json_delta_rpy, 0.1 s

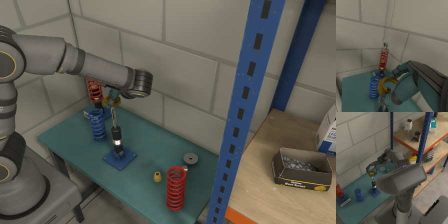R 411 -8 291, -26 51 -82, 82 57 9, 50, tips 13 8 105, 18 66 105, 3 75 105. Base. Camera -43 -564 785, 64 46 -62, 59 -81 1

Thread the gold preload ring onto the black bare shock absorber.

{"arm": {"position": {"x": 0.0, "y": 0.0, "z": -20.2}, "grip": 0.44}}
